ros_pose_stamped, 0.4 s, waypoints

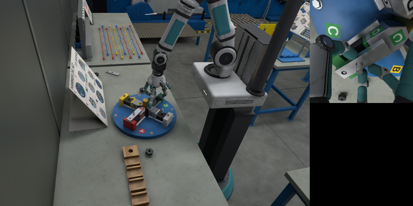R 380 -41 77, 3 -1 -100, 76 -65 3, 28, tips 0 -24 133, 111 -36 131, 10 18 132, -10 18 132, -112 -36 129. Base. Camera 602 956 835, -17 -76 -62, -98 16 8
pose: {position: {x: 0.3799, y: -0.0408, z: 0.0770}, orientation: {x: 0.907, y: 0.421, z: 0.010, w: 0.011}}
gripper: {position: 0.0277}
thumb: {thumb_x: 0.0000, thumb_y: -0.0241, thumb_z: 0.1330}
index: {index_x: 0.1106, index_y: -0.0358, index_z: 0.1309}
middle: {middle_x: 0.0101, middle_y: 0.0181, middle_z: 0.1323}
ring: {ring_x: -0.0103, ring_y: 0.0181, ring_z: 0.1321}
little: {little_x: -0.1118, little_y: -0.0362, little_z: 0.1294}
base: {forward: 0.0000, left: 0.0000, turn_left: 0.000}

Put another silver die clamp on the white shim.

pose: {position: {x: 0.3798, y: -0.0409, z: 0.0767}, orientation: {x: 0.907, y: 0.421, z: 0.010, w: 0.011}}
gripper: {position: 0.0379}
thumb: {thumb_x: 0.0000, thumb_y: -0.0271, thumb_z: 0.1330}
index: {index_x: 0.1128, index_y: -0.0368, index_z: 0.1298}
middle: {middle_x: 0.0147, middle_y: 0.0226, middle_z: 0.1322}
ring: {ring_x: -0.0155, ring_y: 0.0222, ring_z: 0.1329}
little: {little_x: -0.1121, little_y: -0.0362, little_z: 0.1291}
base: {forward: -0.0002, left: 0.0000, turn_left: 0.000}
